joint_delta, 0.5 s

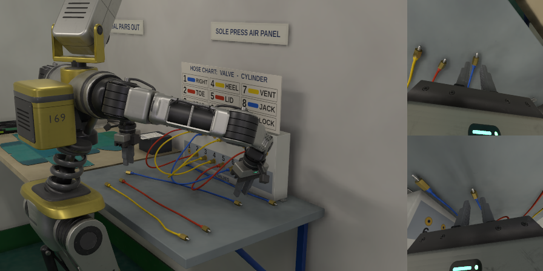R joints 74 49 -98 83 -75 55 -61, 486 -206 54, 3 42 -91, -100 7 0, 24. L joints 77 68 -104 113 -106 69 -19, 363 307 55, 0 1 -100, 92 39 0, 24. Torso joints 454. Base. Camera -528 -1244 617, 61 75 -25, 77 -63 1

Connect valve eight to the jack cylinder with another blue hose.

R460459501448503480451500 L452474486457466445508500 B500500500
